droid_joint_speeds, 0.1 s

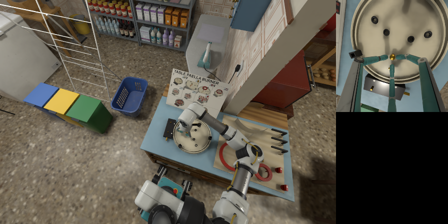R joints 82 14 -80 99 -109 99 84, 470 81 847, 12 -2 -99, -99 4 -12, 28, tips 0 -20 199, 18 10 200, -17 10 199. Torso joints 291. Base. Camera 109 26 1797, 42 23 -88, 47 -88 0

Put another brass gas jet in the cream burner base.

[-0.07, 0.12, 0.11, -0.30, 0.34, 0.02, -0.38, 0.84, 0.000, 0.000, 0.000, 0.000, 0.000, 0.000, 0.000, 0.000, 0.000, 0.000, 0.000, 0.000, 0.00]
